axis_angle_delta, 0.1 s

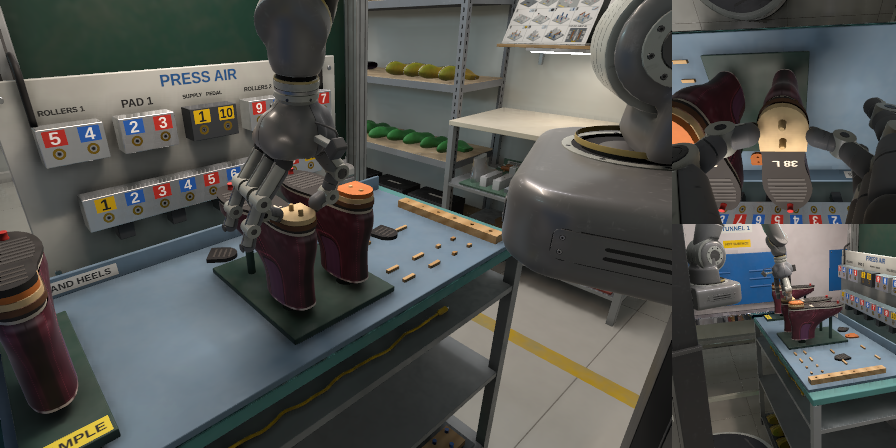R 473 57 215, 13 -7 -99, 42 91 -1, 47, tips 0 -37 160, 30 95 176, 0 33 161, -30 95 177. Base. Camera 108 547 479, 47 -78 -42, -86 -51 -2

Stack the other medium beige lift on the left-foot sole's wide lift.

position: 0.0 0.0 0.0; rotation: 0.29 0.95 -0.06 0.2; gripper: 3.2; thumb: 0.0 1.9 -0.8; index: 0.0 0.1 0.0; middle: 0.0 -2.8 -1.3; ring: 0.0 0.0 0.0
base: 0.0 0.0 0.0
